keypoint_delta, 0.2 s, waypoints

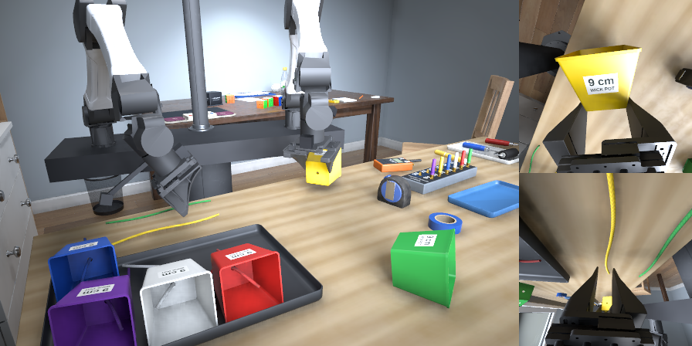R -178 323 683, 51 83 22, -39 0 92, 25. L 145 295 864, 4 100 9, 89 1 -45, 64. Camera 364, -1 34 94, 100 3 0

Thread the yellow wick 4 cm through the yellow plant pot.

R508515501 L500514500495499501503499497
